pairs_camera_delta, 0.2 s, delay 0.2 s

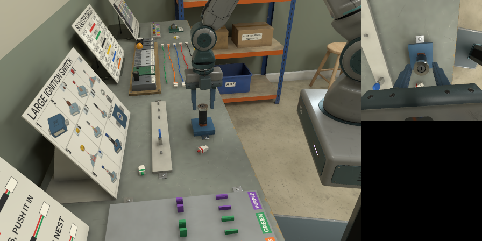R 72 -50 945, 4 84 54, 99 -9 6, 45. Base. Camera 567, -4 -84 -54

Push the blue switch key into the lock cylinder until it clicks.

position x=-1 y=-3 z=-3 rotation rx=+0.0 ry=+0.0 rz=-0.1
